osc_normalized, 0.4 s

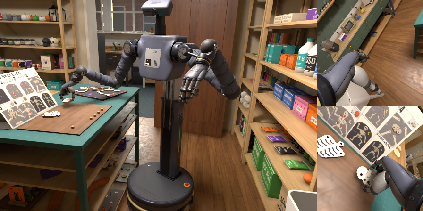R 442 -485 921, 0 0 -100, 66 -76 0, 34, tips 15 13 124, 16 80 126, 6 44 68, -10 40 60, -21 40 54. L 409 460 1125, 0 0 -100, -100 0 0, 96, tips 15 12 123, 21 -106 124, 4 -106 125, -13 -107 122, -28 -104 102. Base. Camera 1185 927 1382, -74 -60 -32, -64 77 3

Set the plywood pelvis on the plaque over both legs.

[-0.685, -0.053, 0.087, 0.001, 0.001, -0.220, 0.60, 0.000, 0.000, 0.000, 0.000, 0.000, 0.000, 0.000, 0.000, -0.018, 0.000, 0.006, -0.006, -0.007, 0.004, -0.016, 0.000, 0.000, 0.000, 0.000, 0.000, 0.000, -1.00, 0.000, 0.000, 0.000, 0.000, 0.000, 0.000, 0.000, 0.000, 0.000, 0.000, 0.000, 0.000, 0.000, 0.000, 0.000, 0.000, 0.000, 0.000]
